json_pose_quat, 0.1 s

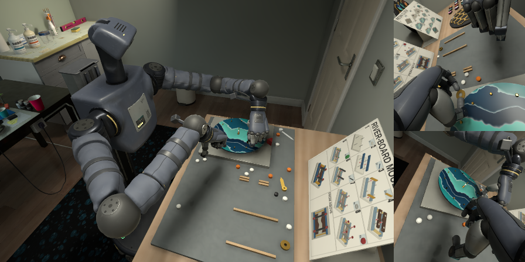R 435 -33 130, -1 1 -100, 33 94 0, 28, tips 16 17 107, 16 77 108, 6 44 74, -10 40 66, -21 39 60. L 567 83 99, -9 -3 -100, -29 96 0, 8, tips 18 -31 107, 18 -62 108, 6 -45 64, -10 -42 57, -22 -42 52. Base. Camera 609 -623 742, -28 72 -64, 95 32 -5
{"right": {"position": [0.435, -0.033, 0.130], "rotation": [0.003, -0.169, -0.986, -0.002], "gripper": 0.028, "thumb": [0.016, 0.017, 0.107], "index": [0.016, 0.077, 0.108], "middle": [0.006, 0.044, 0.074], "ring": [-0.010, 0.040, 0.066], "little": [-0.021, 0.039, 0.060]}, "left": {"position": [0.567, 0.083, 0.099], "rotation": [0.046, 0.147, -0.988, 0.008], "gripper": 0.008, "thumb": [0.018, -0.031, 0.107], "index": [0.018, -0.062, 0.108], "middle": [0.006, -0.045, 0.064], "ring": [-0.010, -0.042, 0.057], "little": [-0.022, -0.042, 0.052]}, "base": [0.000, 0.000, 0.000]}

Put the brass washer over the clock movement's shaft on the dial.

{"right": {"ring": [-0.010, 0.040, 0.065]}, "left": {"position": [0.539, 0.127, 0.097], "rotation": [0.047, 0.163, -0.986, 0.009], "gripper": 0.000, "thumb": [0.018, -0.035, 0.104], "index": [0.019, -0.055, 0.105], "middle": [0.007, -0.045, 0.064], "ring": [-0.010, -0.043, 0.057], "little": [-0.021, -0.041, 0.051]}}
